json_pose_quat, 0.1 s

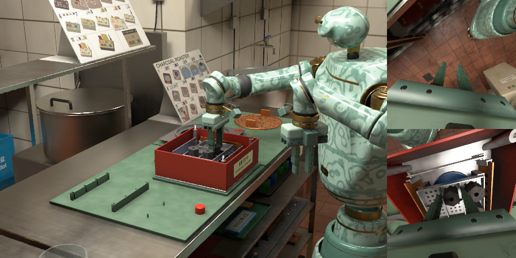R 523 -48 962, 0 0 -100, 61 79 0, 47. L 368 343 1038, 0 0 -100, -99 -13 0, 25. Base. Camera 818 1520 1567, -13 -94 -32, -99 14 -1
{"right": {"position": [0.523, -0.048, 0.962], "rotation": [0.002, 0.321, 0.947, -0.001], "gripper": 0.047}, "left": {"position": [0.368, 0.343, 1.038], "rotation": [0.001, -0.752, 0.659, 0.000], "gripper": 0.025}, "base": [0.000, 0.000, 0.000]}

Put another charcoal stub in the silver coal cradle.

{"right": {"position": [0.523, -0.048, 0.969], "rotation": [0.003, 0.321, 0.947, 0.000]}, "left": {"position": [0.367, 0.343, 1.038], "rotation": [0.002, -0.752, 0.659, 0.000]}}
